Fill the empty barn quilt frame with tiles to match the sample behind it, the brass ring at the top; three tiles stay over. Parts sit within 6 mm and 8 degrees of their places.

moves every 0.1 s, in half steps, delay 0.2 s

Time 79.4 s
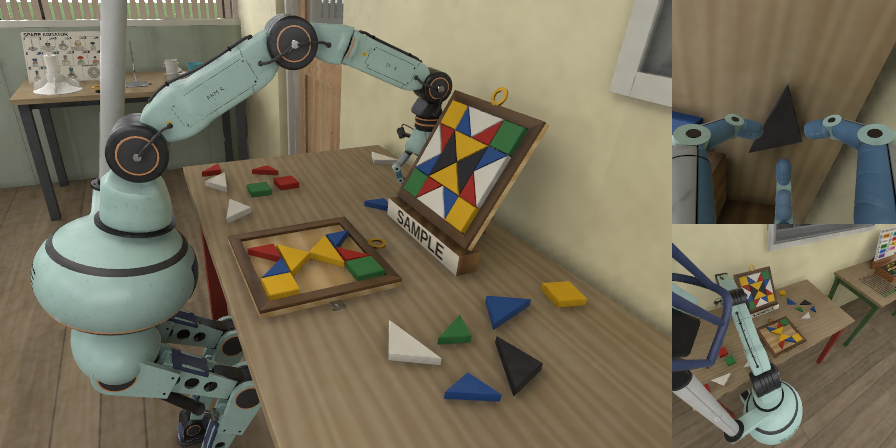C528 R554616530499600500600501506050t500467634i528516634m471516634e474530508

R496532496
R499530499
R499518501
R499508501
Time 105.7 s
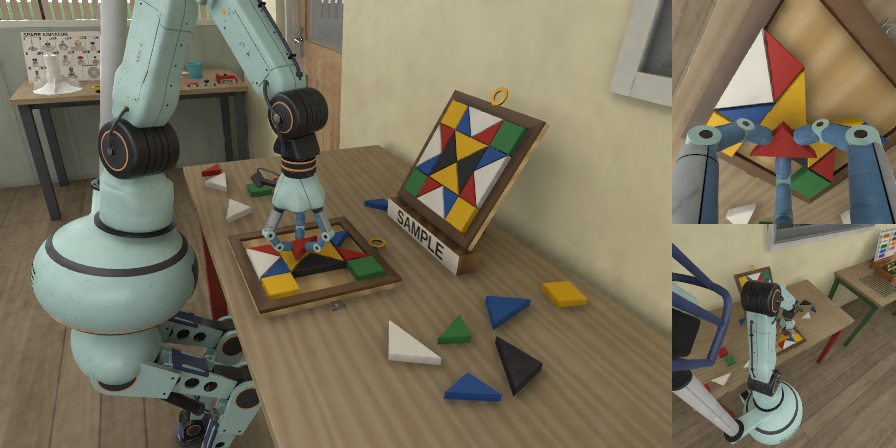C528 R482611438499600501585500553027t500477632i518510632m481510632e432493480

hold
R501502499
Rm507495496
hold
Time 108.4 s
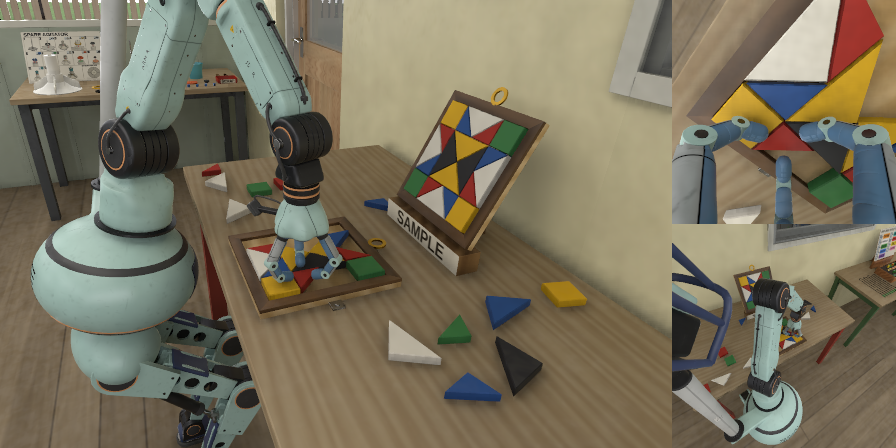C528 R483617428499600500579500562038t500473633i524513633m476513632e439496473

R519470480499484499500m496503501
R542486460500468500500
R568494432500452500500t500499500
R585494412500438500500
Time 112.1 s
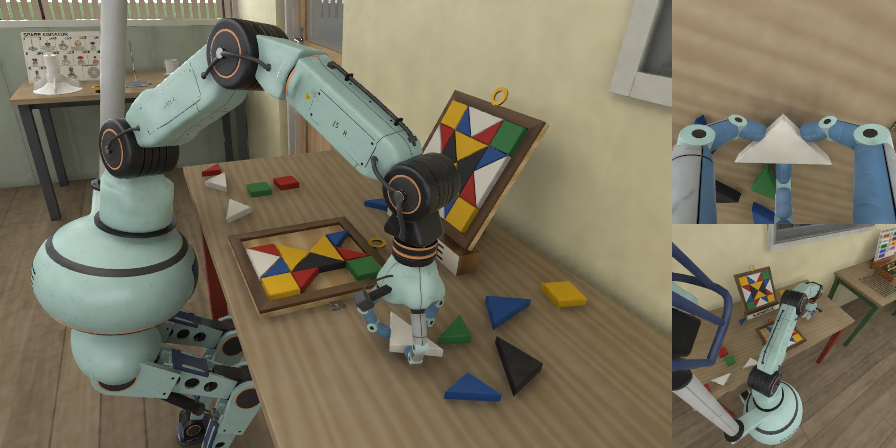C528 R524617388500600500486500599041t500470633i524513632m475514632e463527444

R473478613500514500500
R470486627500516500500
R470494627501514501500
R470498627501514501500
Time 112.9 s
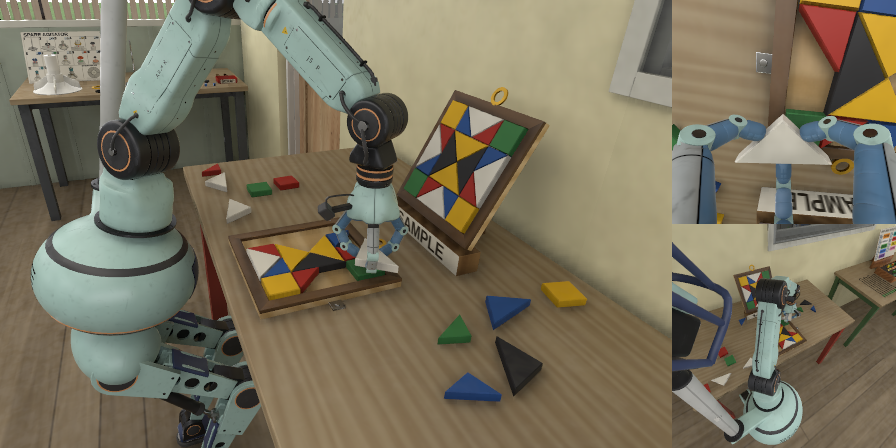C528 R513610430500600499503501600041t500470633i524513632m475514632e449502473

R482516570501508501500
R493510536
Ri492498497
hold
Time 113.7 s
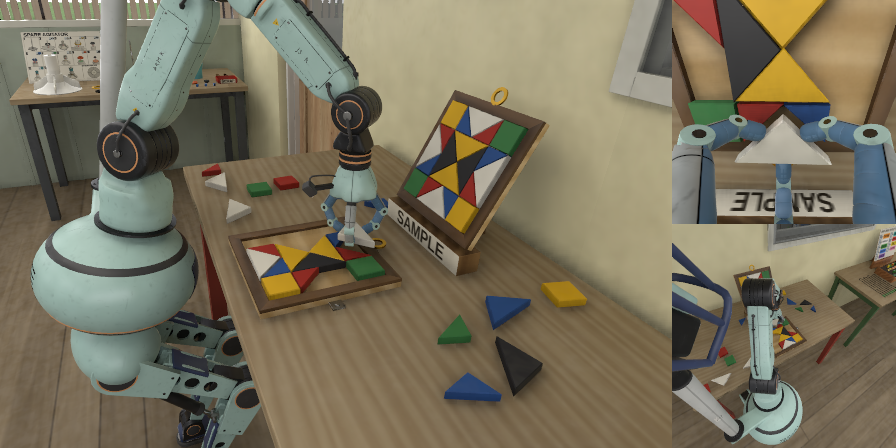C528 R507613457500600500514500599041t500470633i524513632m475514632e443498483

R499516499
R496508498
R494502497
R496500498
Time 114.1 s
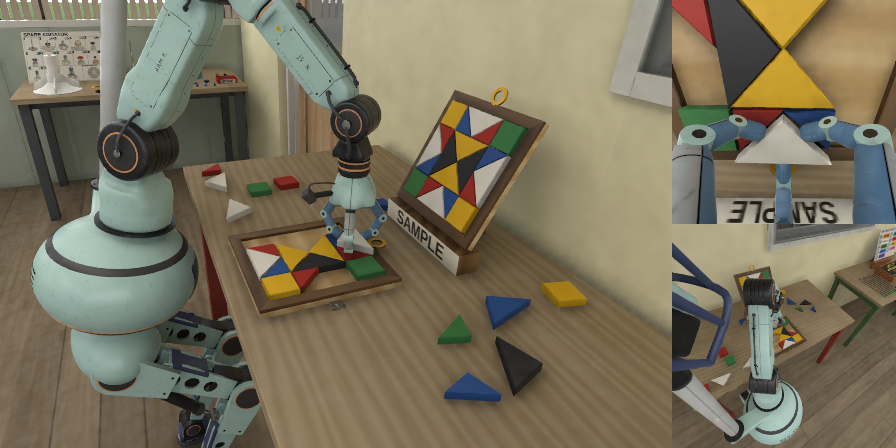C528 R506617456500600500514500599041t500470633i524513632m475514632e445499482

hold
hold
Rt500503499i494498498m506497498
Rt500501499i498499499m502499499
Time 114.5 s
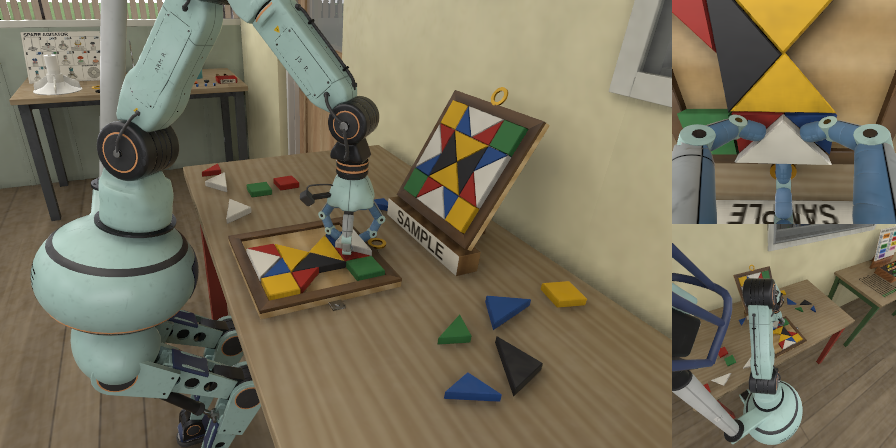C528 R506617456500600500514500599041t500470633i524513632m475514632e445499482

Rt500499500i501501500m499500500
Rt500497500i503502500m498501500
Rt500497501i503502501m498502501
Rm498501501
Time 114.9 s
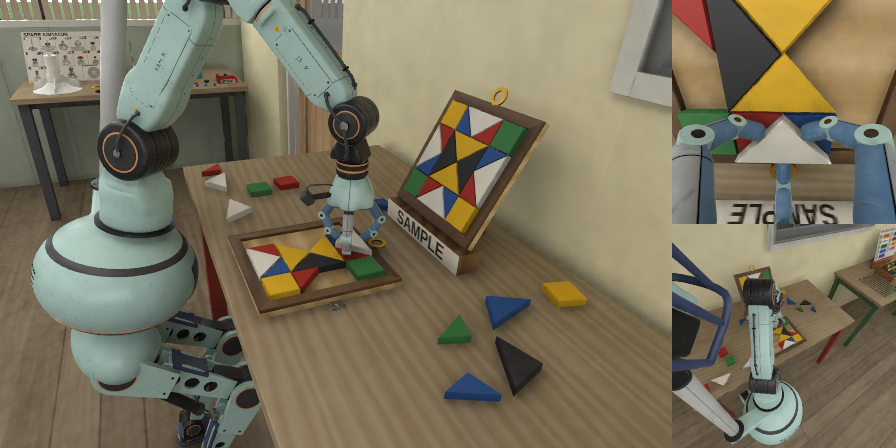C528 R506617456500600500514500599043t500469633i525514632m474514632e445499482

Rt500498501
hold
hold
R500478500
R500452500t500498501
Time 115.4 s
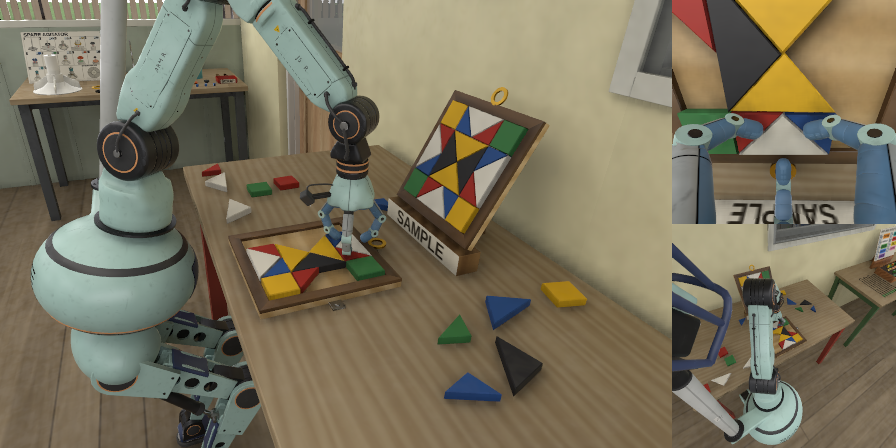C528 R506617456500600500514500599048t500467634i528515633m472515633e445499482

R501436499t500500501
R501438499t500501500
R500462500m500501500
R500486500t500501499i501501500
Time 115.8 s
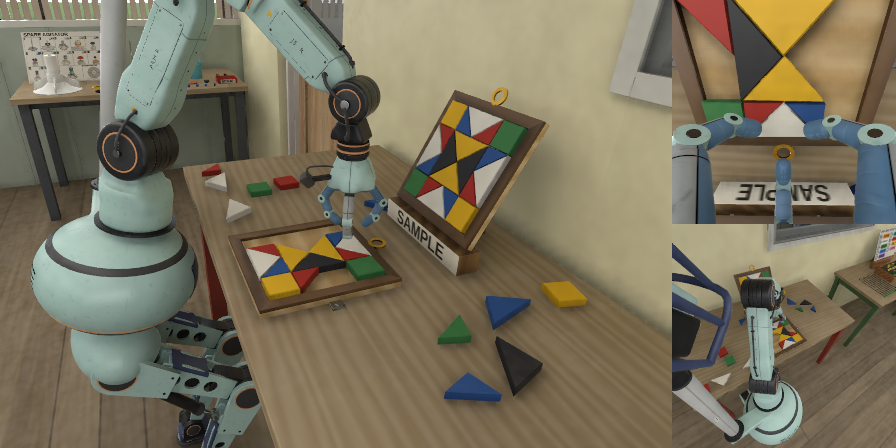C528 R506606456500600500514500599049t500465635i528515633m472515633e440496483

Ri501501501
hold
hold
B499498500
B499496500
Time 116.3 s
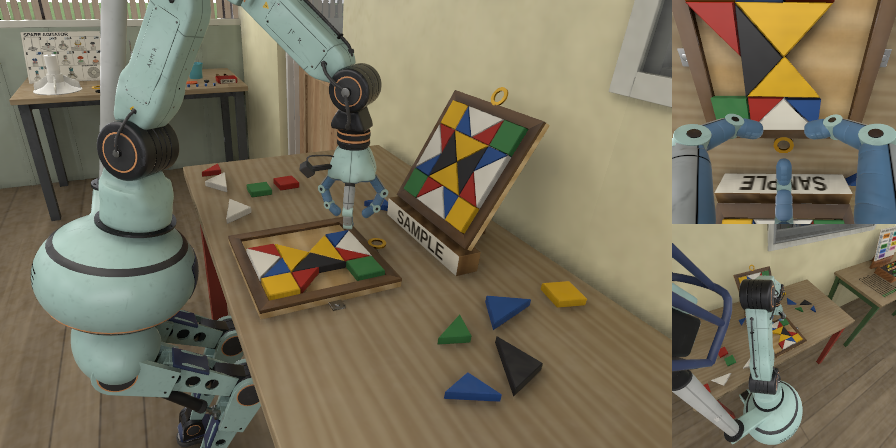C528 R505603456500600500514500599049t500467634i529516634m472516633e438495484

B500492500
B500489500
B499486500
B499482500
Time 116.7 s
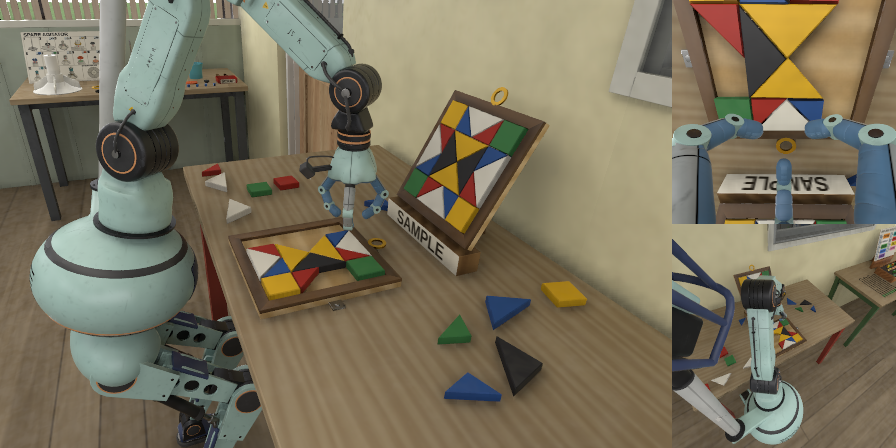C528 R506603454500600500514500599049t500467634i529516634m472516633e438495482

B499479500
B499477500
B499475500
B499472500
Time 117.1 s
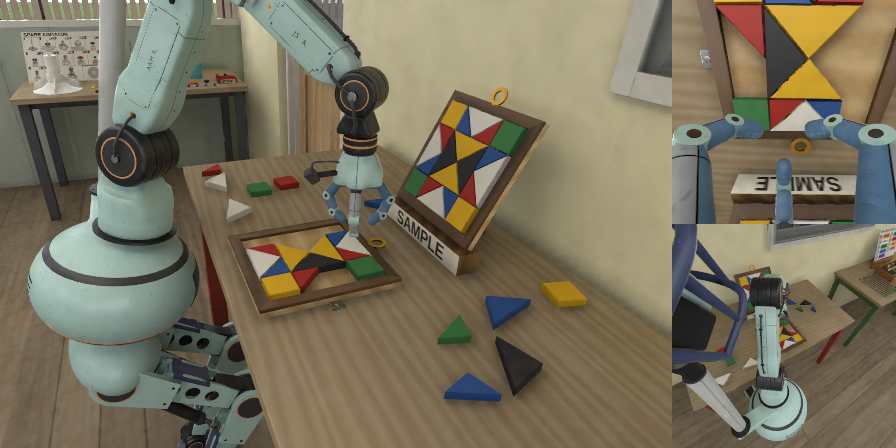C528 R508603447500600500514500599049t500467634i529516634m472516633e441495475

B499470500
B499468500
B498466500
B498465500
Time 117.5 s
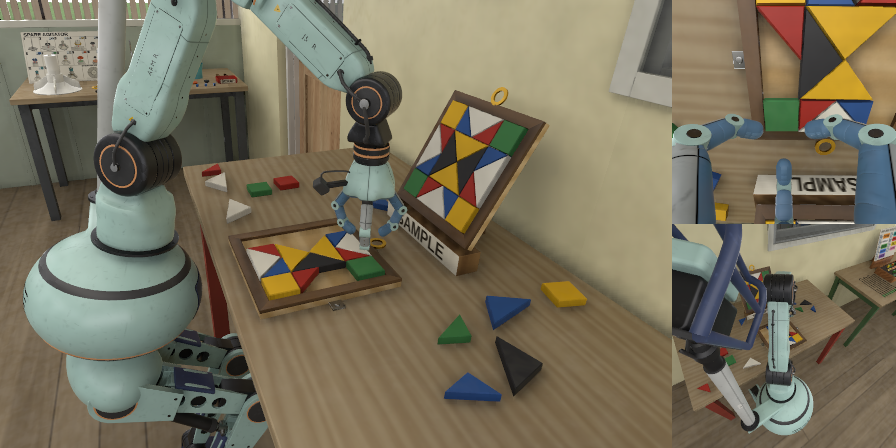C528 R513603436500600500514500599049t500467634i529516634m472516633e445495464

B498463500
B499463500
B499462500
B498461500
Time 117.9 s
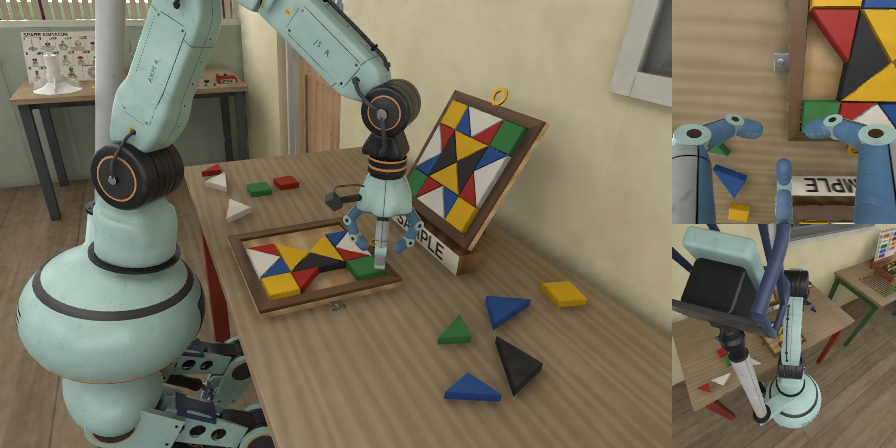C528 R518603421500600500514500599049t500467634i529516634m472516633e450495449

B498461500
B498462500
B499461500
B499462500
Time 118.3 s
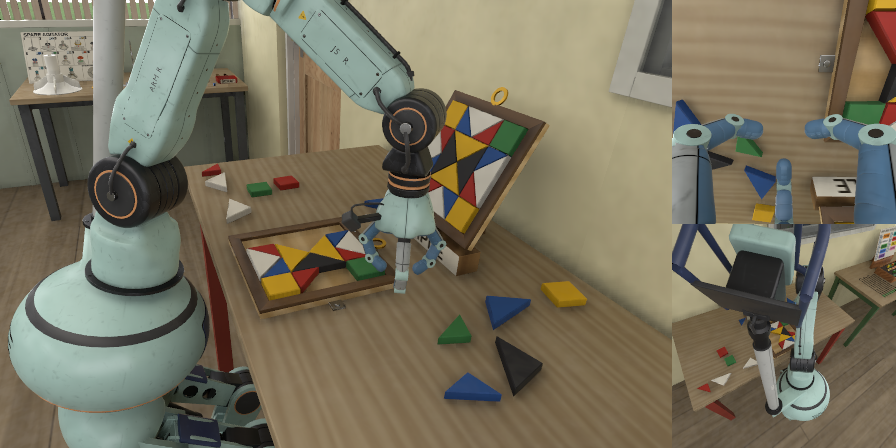C528 R523603405500600500514500599049t500467634i529516634m472516633e456495433

B498463500
B498464500
B498466500
B499468500
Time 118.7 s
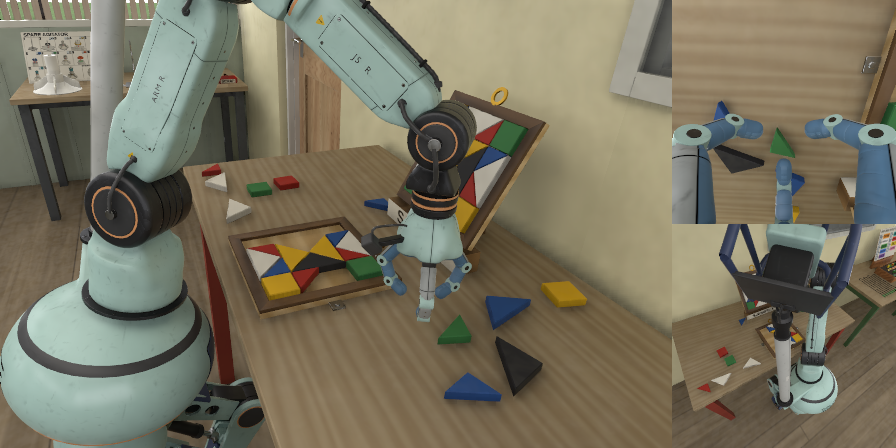C528 R529603391500600500514500599049t500467634i529516634m472516633e461495417

B499470500
B499472500
B499474500
B499477500
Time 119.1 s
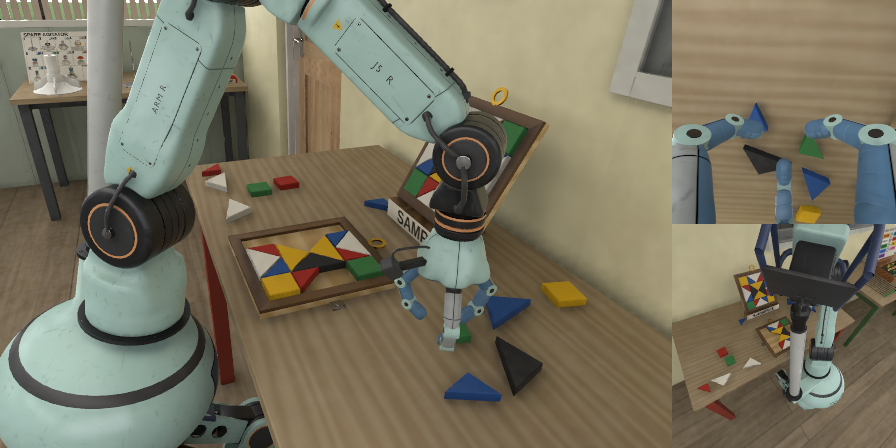C528 R533603377500600500514500599049t500467634i529516634m472516633e466495404

B499480500
B499483500
B499486500
B500489500
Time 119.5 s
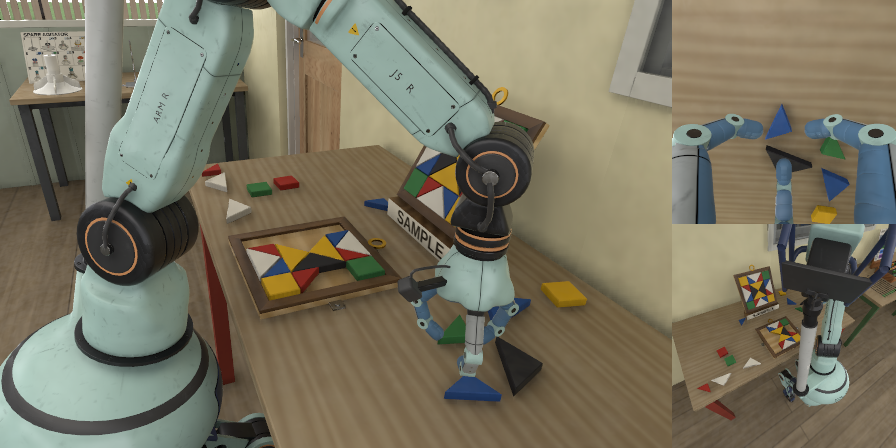C528 R538603366500600500514500599049t500467634i529516634m472516633e470495394

B500492500
B500495500
hold
hold
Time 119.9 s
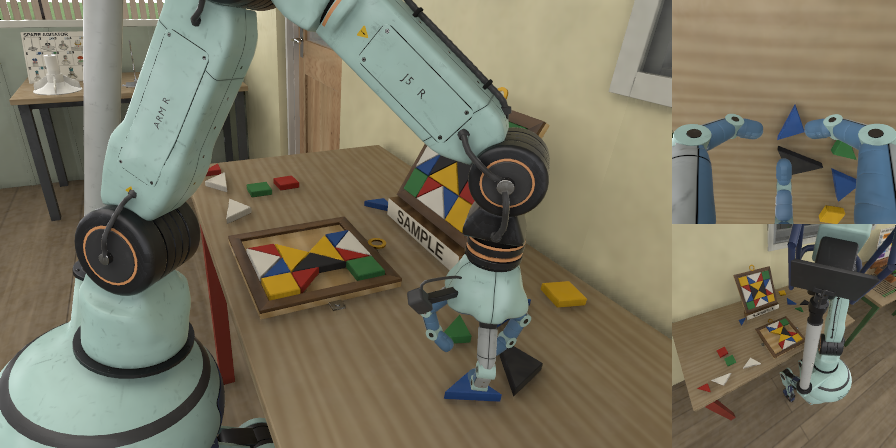C528 R539603361500600500514500599049t500467634i529516634m472516633e472495389

R500502503t500501500i499500499m501500500
R508510512500496500500t500505499i495498499m504498500
R515520522500494500500m504498499
R520536534500490500500
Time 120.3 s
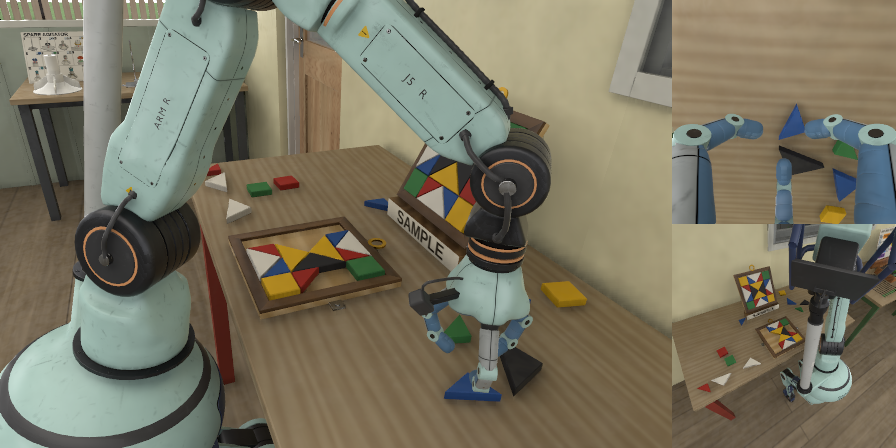C528 R539603361500600500514500599049t500467634i529516634m472516633e472495389

R521550538500490500500
R517548531501492499500i499499500m501499500
R510534520501494499500t500496501i499499499
R505518512t500502499i496497498m504497499
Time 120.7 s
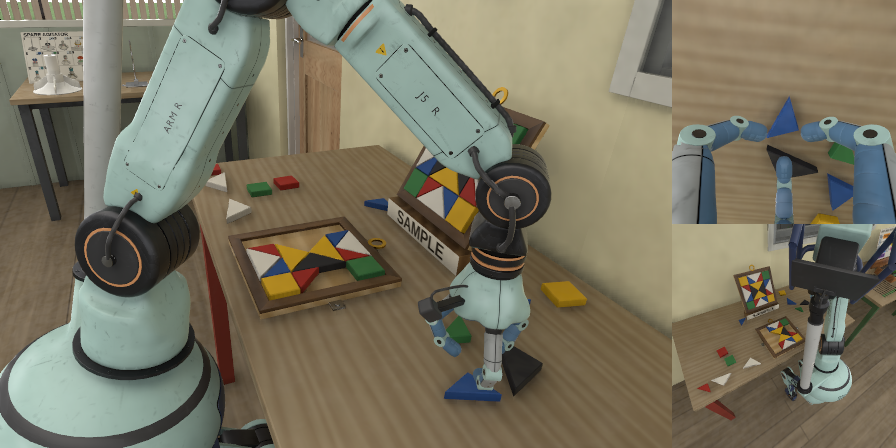C528 R543611368499600500507500600040t500472633i524514633m476514632e477498389

Rt500502500i500500499m500499500
Ri501500500m499500500
Ri502501501
R499500499
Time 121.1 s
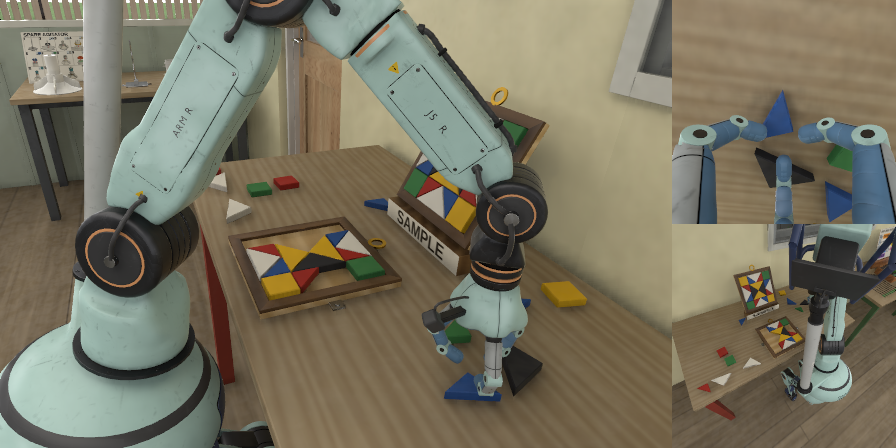C528 R545616371500600500505500600036t500472633i522513632m478512632e480499390

R495504488
R491510481
R492518485
R496526496
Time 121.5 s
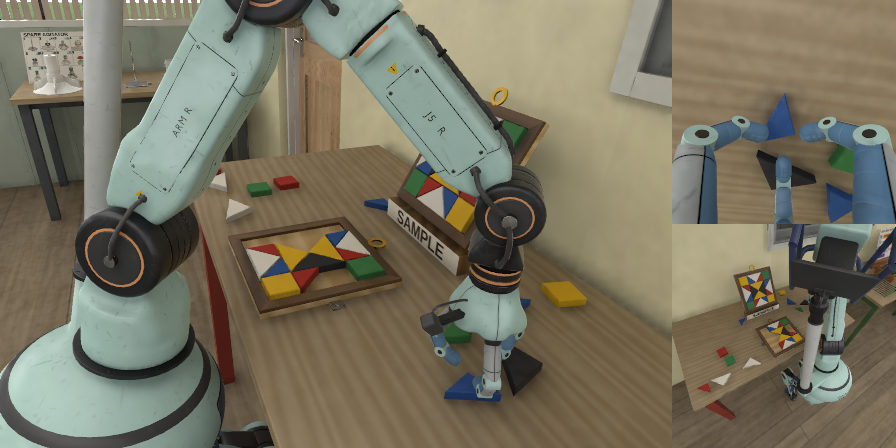C528 R544616369500600500505500600038t500473633i524513632m476513632e480499389

R497528500
R500524500
R500514500
hold
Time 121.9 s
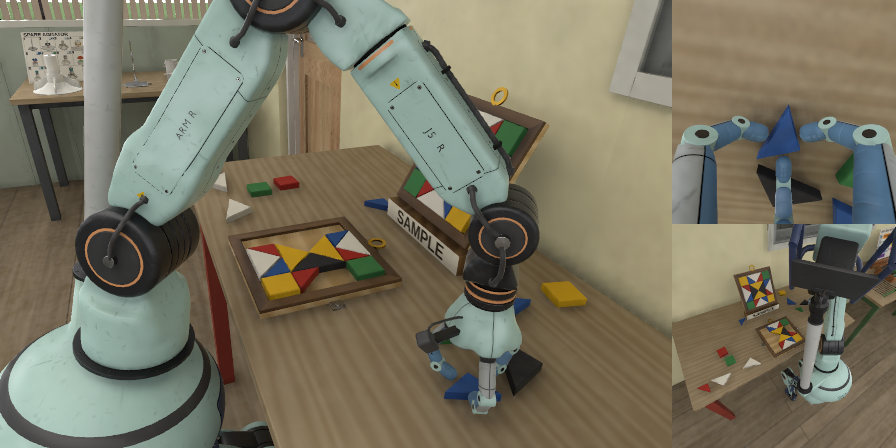C528 R543622368500600500505500600038t500473633i524514632m476513632e482501388

R500500500
hold
Rt500506500i496498500m504498500
hold
Ri496498500m504498500
Rt500503500i496498500m504498500
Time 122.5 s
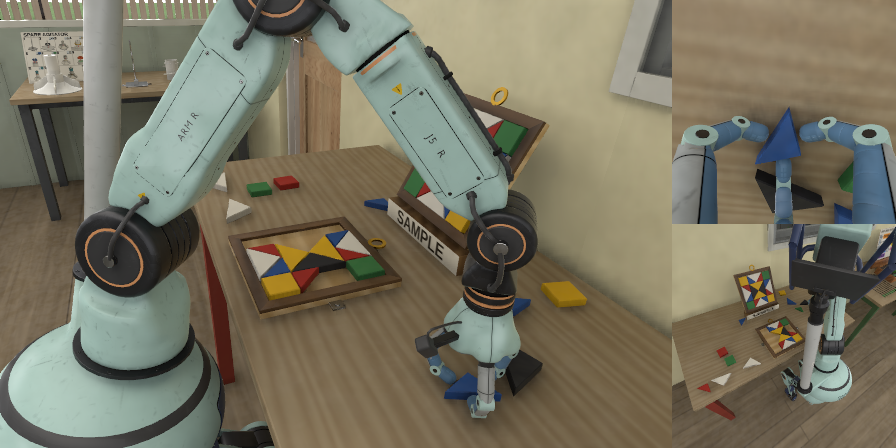C528 R543623368500600500505500600036t500474633i523513633m477513632e483501388

Rt500499499i499499499m501499499
Rt500501497i496498497m504498497
Rt500504496i493496495m507496495
Rt500505497i493496496m508496496
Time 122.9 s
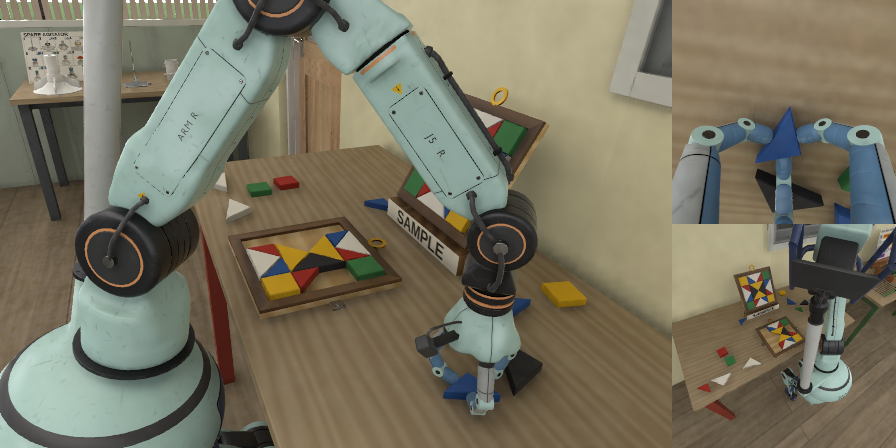C528 R543623368500600500505500600030t500477633i520511633m480511633e483501388

Rm507496497
hold
hold
R500496500
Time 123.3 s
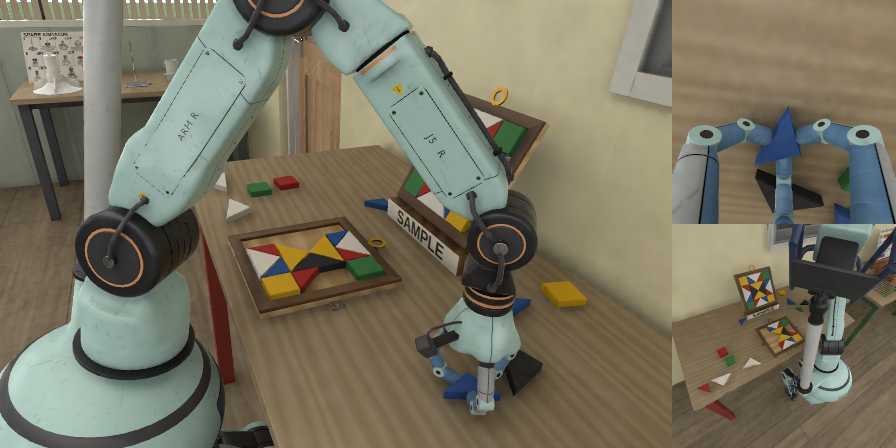C528 R543623368500600500505500600028t500478631i519511631m481511632e483501388

R500470500
R500446503
R486450521499502501500
R474466543499506501500
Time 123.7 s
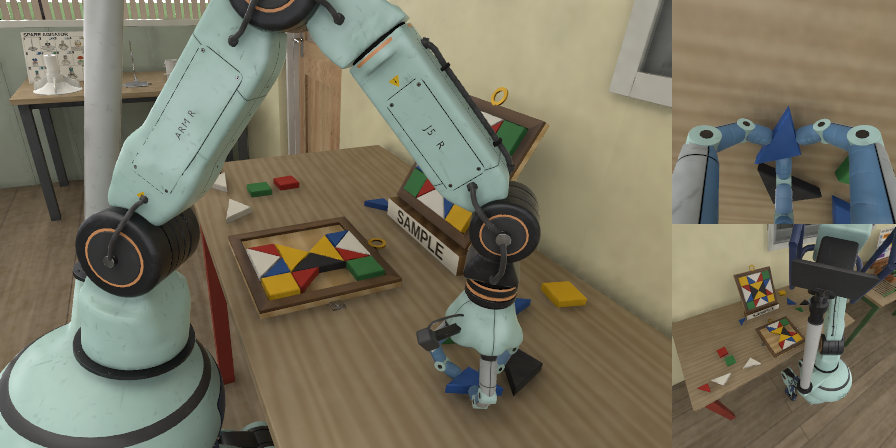C528 R543618368500600500505500600027t500478631i519511631m481511632e482500388

R458474570500510500500
R445476591501514501500
R437484603501514501500
R437496603503514500500
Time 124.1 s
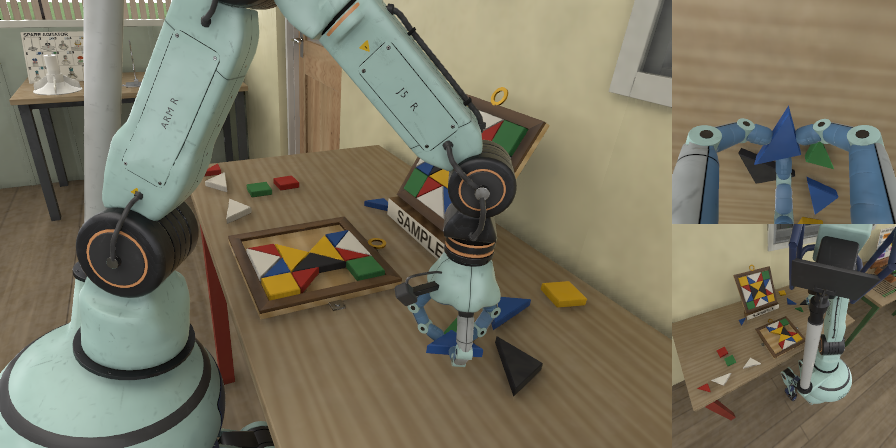C528 R536611379500600499510501599028t500478631i519511632m481511632e472495393

R437500603503516500500
R437500606501516501500
R435500607501516501500t500504499i494495497m506495496
R434502606503514503500
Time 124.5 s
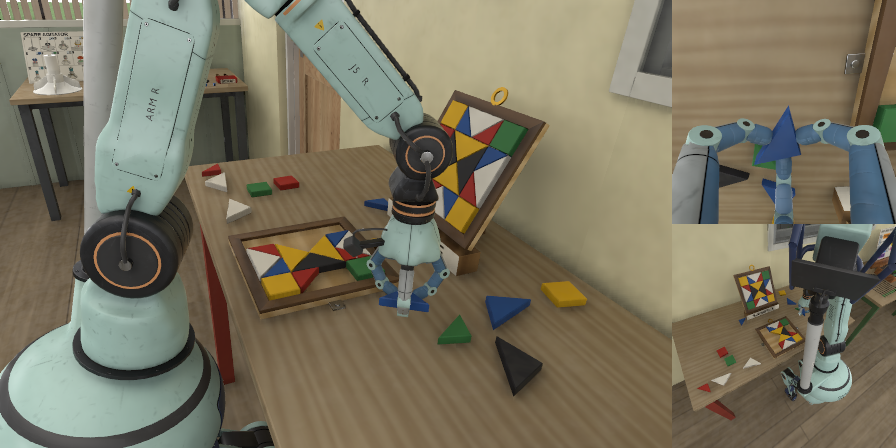C528 R522610402500600499522501598028t500478631i519511632m481511632e459490398

R436506605504514502500
R438512602503514500500
R451516583503512500500
R463518558503510503500
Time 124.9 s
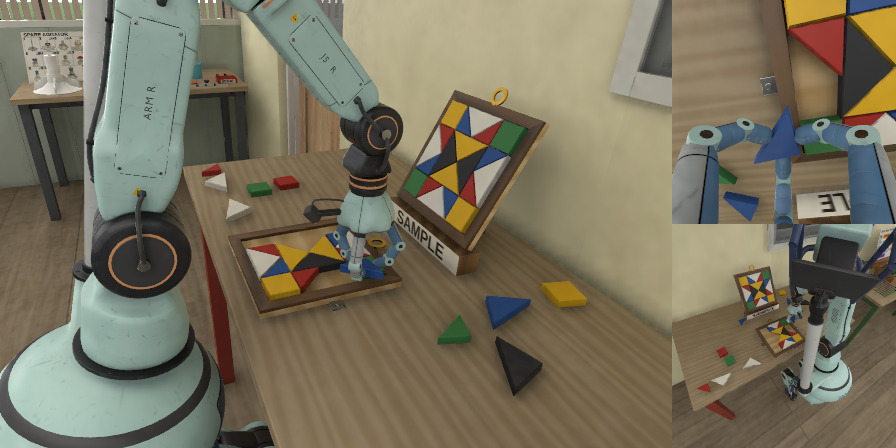C528 R510610422500600499531501595027t500477632i519510632m481510632e451488399

R480512532
R494504511
hold
hold
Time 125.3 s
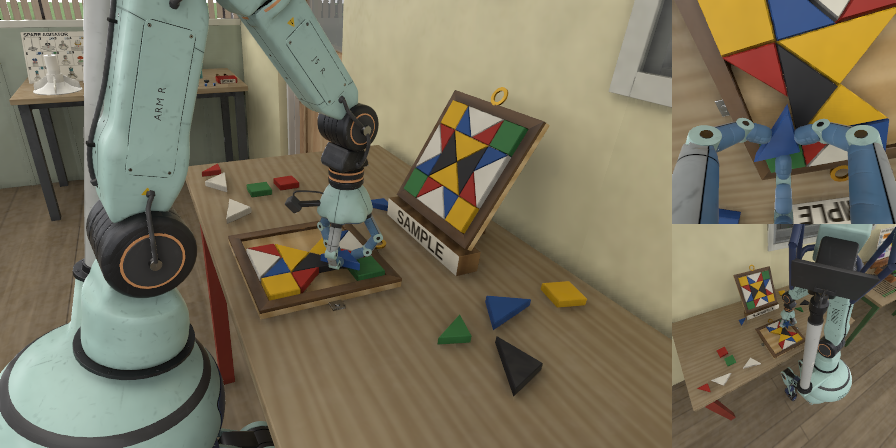C528 R502613435500600499538501592027t500477633i519510632m481510631e453489400

R499502496
R499506490t500506497i495495497m505495497
R499506493500502500500
R500508497
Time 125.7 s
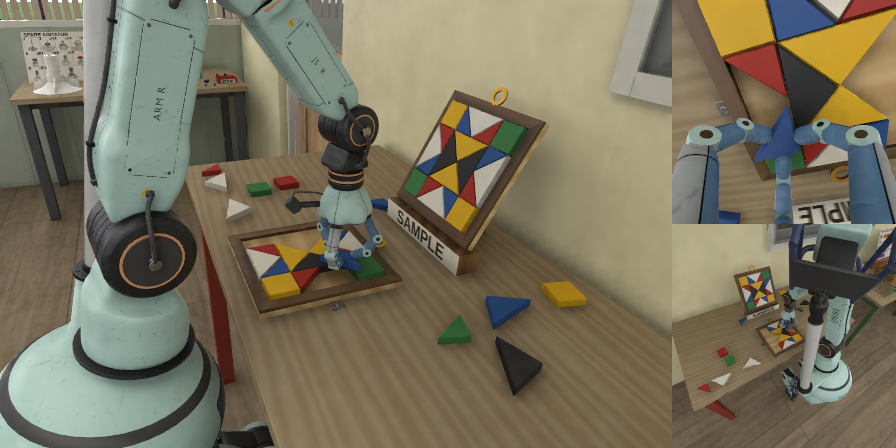C528 R501614434500600500538500592027t500477633i519510632m481510631e453489400

R500514500
R499518501
R500512506
R501504510
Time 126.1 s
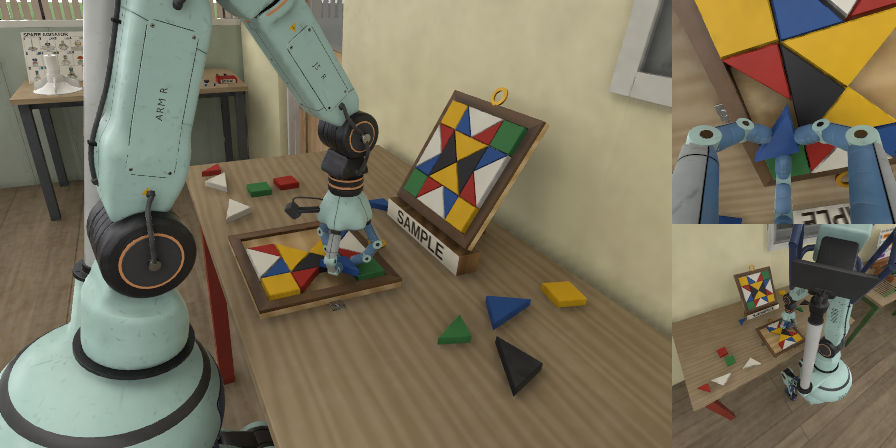C528 R501616434500600500539500592027t500477633i519510632m481510632e454489401

hold
hold
R500500500
Ri496495497m504495497
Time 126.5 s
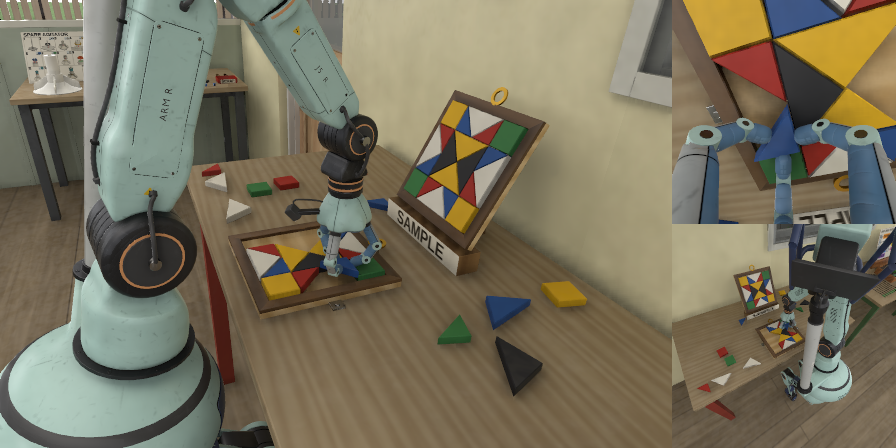C528 R501617435500600500539500592027t500477633i519510632m481510632e455490402

Rt500504498i497496498m503496498
Rt500502499i499499499m501499499
Rt500499500i501501500m499501500
Rt500497500i503502500m497502500
Rt500496500i504502500m496502500
hold
Rm498501500
Ri501501501m499501501
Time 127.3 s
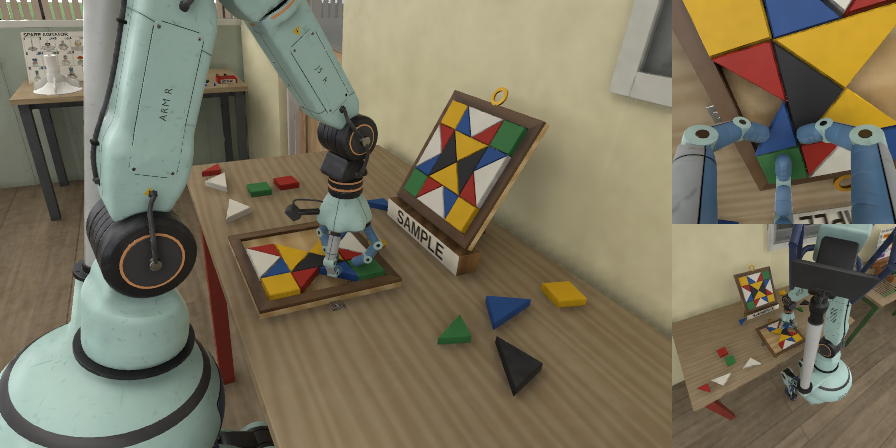C528 R501617435500600500539500592035t500473633i522512632m478512632e455490402

Rm499501501
hold
Ri501501500
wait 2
R500468500501500499500t500494503i510506508m490506508
R504438499501498499500t500488510i514508513m486509513
R526450493500496500500t500484513m487508512
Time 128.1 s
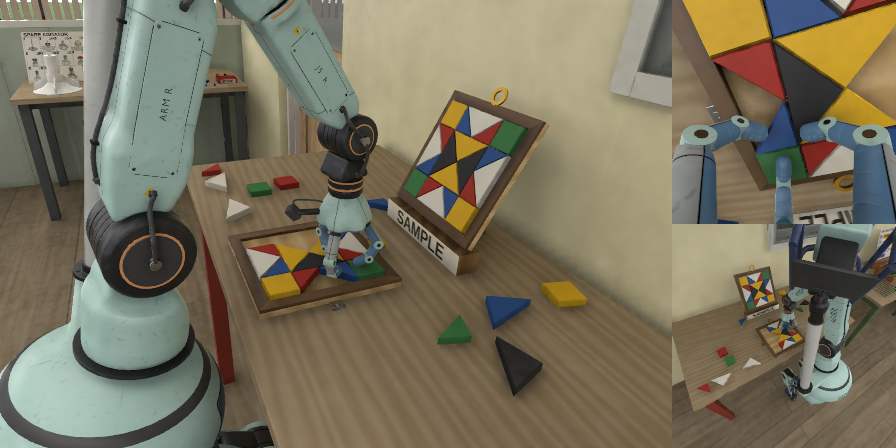C528 R501617435500600500539500592039t500472633i524514633m476513633e455490402

R557478486500492500500i507504506
R593492480500486500500
R616494476500480500500
R623498475499478499500
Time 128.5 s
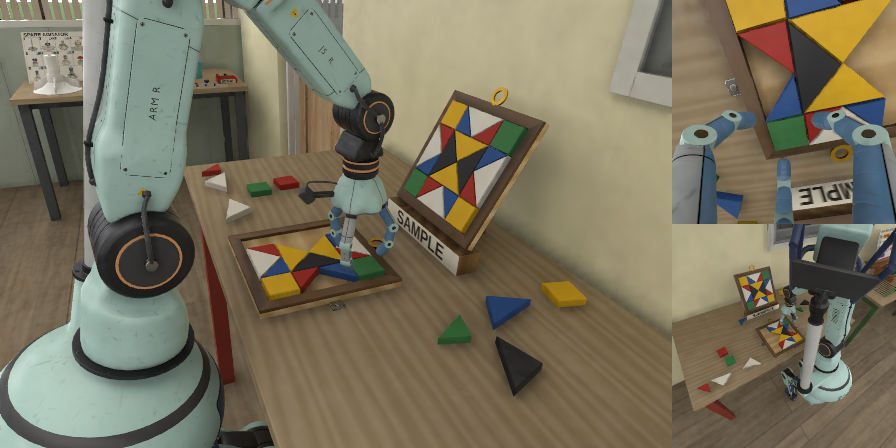C528 R510607433500600501534499594072t500456647i539522646m461522646e452488399

R627502479499480499500
R627502482499480499500
R630502485499480499500
R629502491499478499500
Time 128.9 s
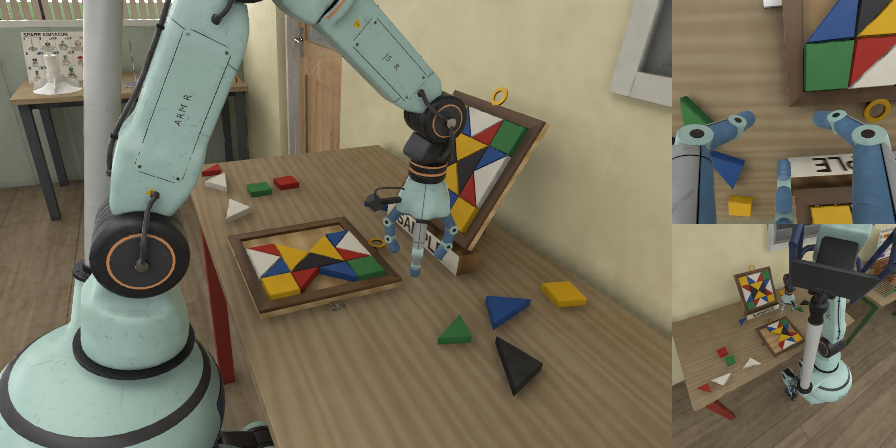C528 R537607428499600501519499598074t500455647i539523646m461522647e468494404

R629502496500478497500
R630502501500480497500
R627504503500480497500
R627512506499480496500
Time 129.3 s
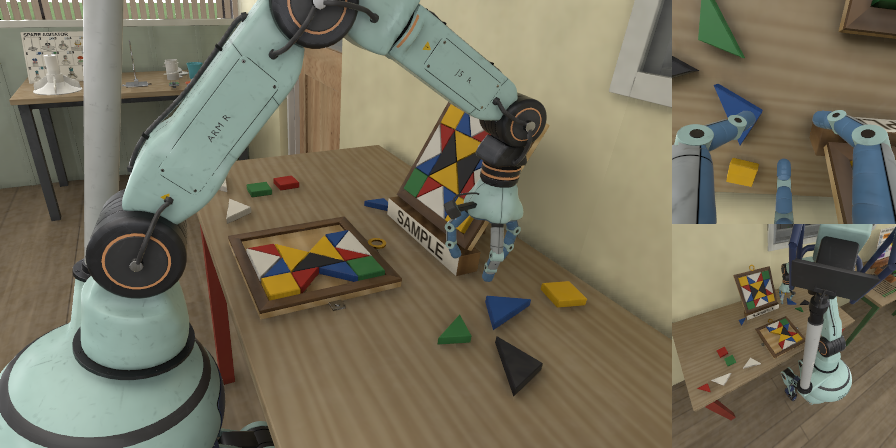C528 R565607427499600501503499600074t500455647i539522646m461522647e487506407

R624520509499480496500
R600526509500484497500
R569526508500490497500
R535516506500494497500
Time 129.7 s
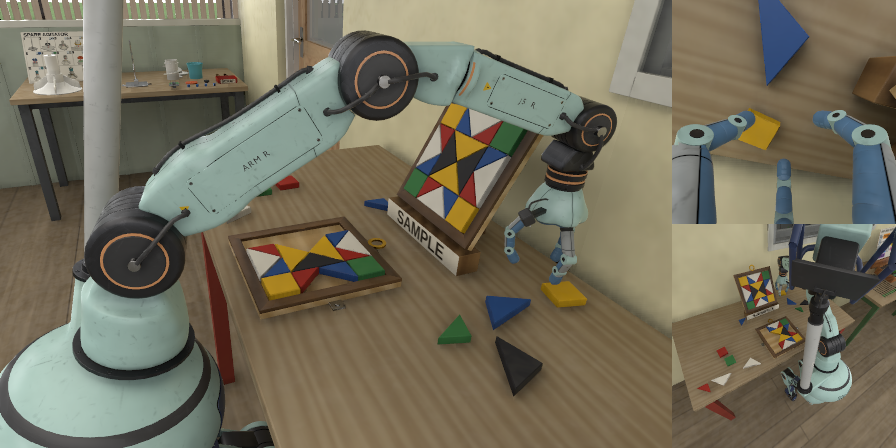C528 R592609428499600500488500599074t500455647i539522646m461522647e507527409

R511506503
hold
hold
Rt500493500i497498500m504498500
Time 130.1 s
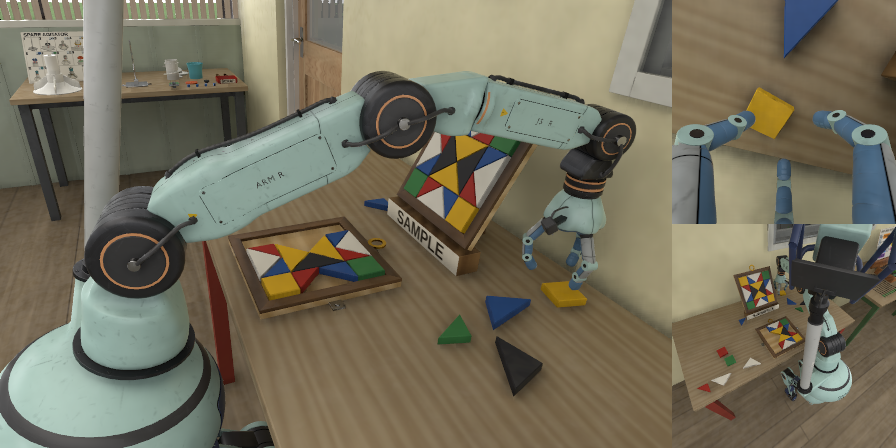C528 R599612429500600500484500599074t500455647i539522646m461522647e515540410

Rm503498500
Rt500493500m503498500
Rt500493499i497499500m503498500
Rt500493499i497499500m503498500
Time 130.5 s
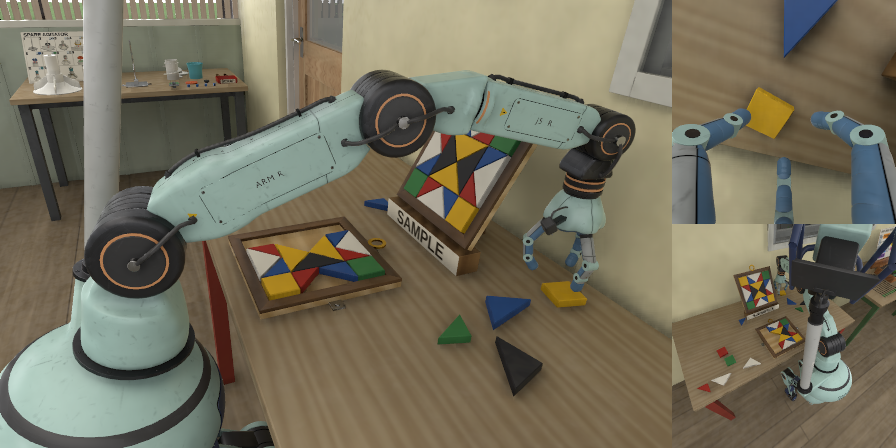C528 R599612429500600500485500599074t500450647i537521646m464521647e514540410

Ri497499500m503498500
Rt500497500i497498500m503498500
Rm503498500
Ri498498500m503498500
Rt500499500i497498500m503498500
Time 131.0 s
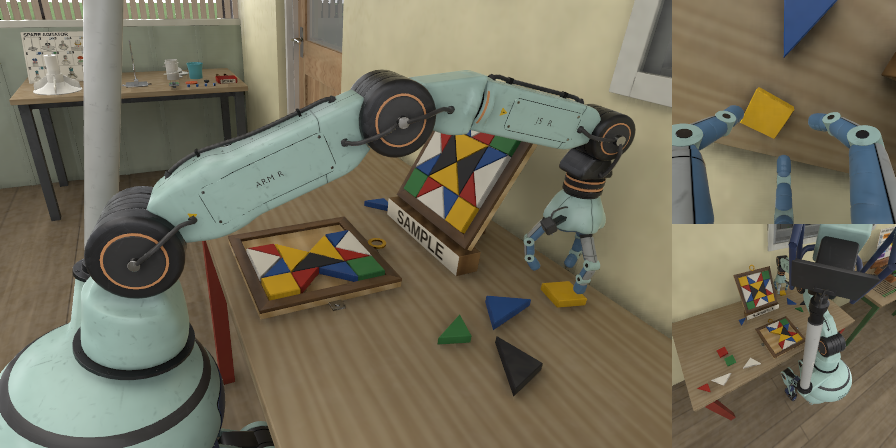C528 R599612429500600500485500599074t500442646i534520647m467519647e514540410

Rt500499500m503498500
Ri497499500m503499500
Rt500499500i497499500m503499500
Ri497498500
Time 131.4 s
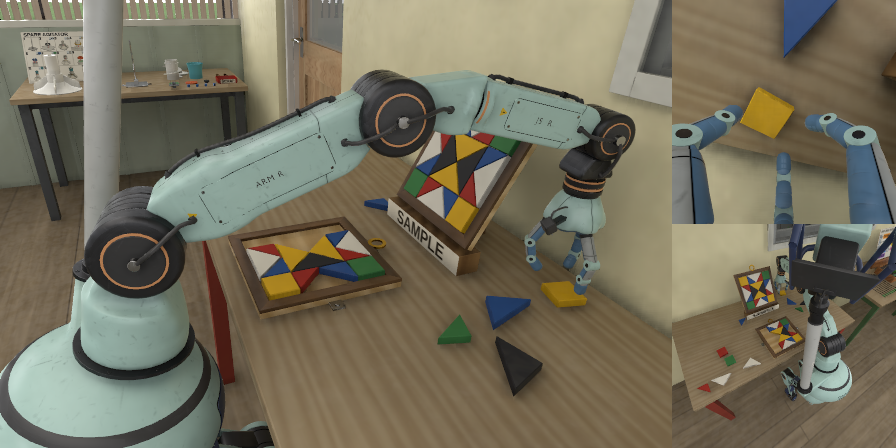C528 R599612429500600500485500599070t500440646i531518647m470517647e514540410

hold
Rt500499501i498498500
Ri499499500
Rt500499500
Rt500498500
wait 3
R500516497
R500534494499502501500
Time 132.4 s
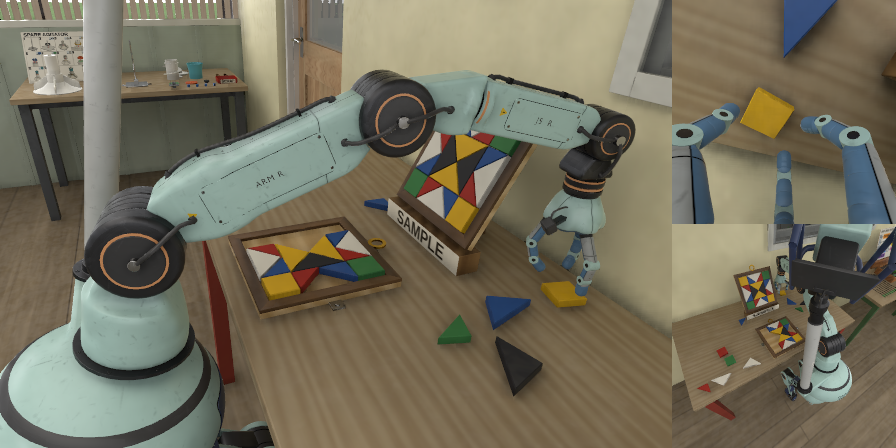C528 R599612429500600500485500599066t500437647i527515646m474515647e514540410

R502536496
R500528500
R497516500
hold
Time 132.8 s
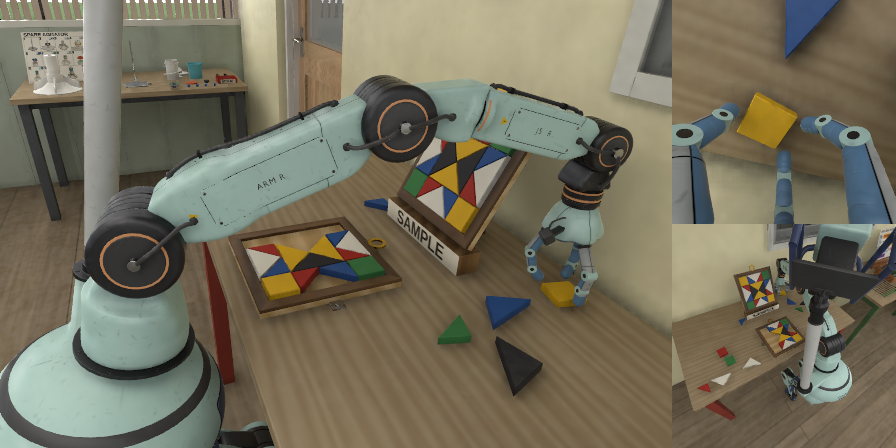C528 R599617428500600500486500599066t500437647i527515646m474515647e515542410

hold
hold
Rt500508501i498499501m502499501
hold
Rt500508500m502498500
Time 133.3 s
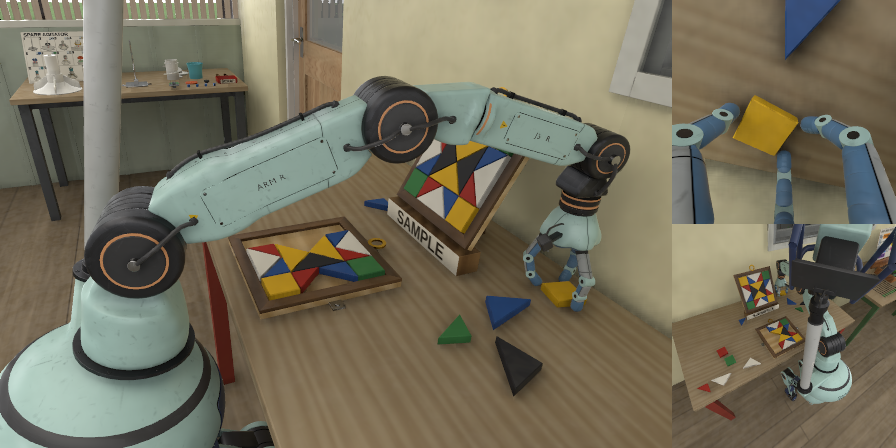C528 R599619428500600500485500599066t500437647i526515646m474515647e515542410

Rt500508500i497498500m503498500
Rt500508500i497498500m504498500
Rt500508500i496498500
Rt500508500i496497499m504497499
